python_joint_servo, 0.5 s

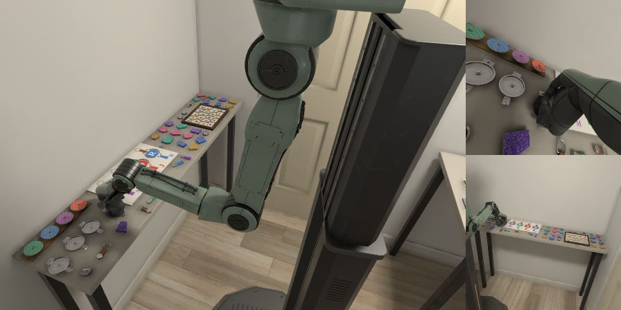R joints 7 2 99 -13 -66 22, 587 -84 4, 0 0 -100, 89 -45 0, 0, tips 22 46 129, 26 64 131, 8 52 81, -13 50 71. Torso joints 748. Base. Camera 79 523 787, 13 -79 -60, -98 -18 3
arm.servo_j([0.117, 0.030, 1.727, -0.229, -1.153, 0.380])
arm.gripper.move(0.000)
arm.move_thumb(0.022, 0.046, 0.129)
arm.move_index(0.026, 0.064, 0.131)
arm.move_middle(0.008, 0.052, 0.081)
arm.move_ring(-0.013, 0.050, 0.071)
torso.move(0.748)
base.move(0.000, 0.000, 0.000)

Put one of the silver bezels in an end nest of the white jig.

arm.servo_j([0.153, 0.046, 1.800, -0.204, -1.232, 0.321])
arm.move_thumb(0.022, 0.049, 0.128)
arm.move_index(0.026, 0.061, 0.130)
arm.move_middle(0.008, 0.053, 0.079)
arm.move_ring(-0.014, 0.051, 0.071)
